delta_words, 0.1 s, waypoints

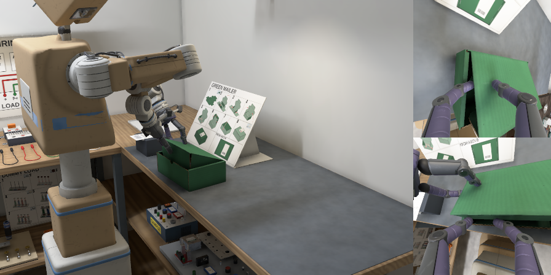R -164 537 1586, 29 80 52, 53 32 -79, 38, tips 0 -25 146, 0 29 148. L -113 555 1672, 47 83 -30, 56 -54 -63, 32, tips 0 26 146, 0 -22 145. Base. Camera 659, -1 30 95, 100 2 0

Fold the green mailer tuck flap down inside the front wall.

R right 0 tipaway 0 close 4t500500500i500496499 L left 2 down 3 near 1 tipaway 1 cw 1 tipleft 1 close 14t500495499i500504499 B500500500
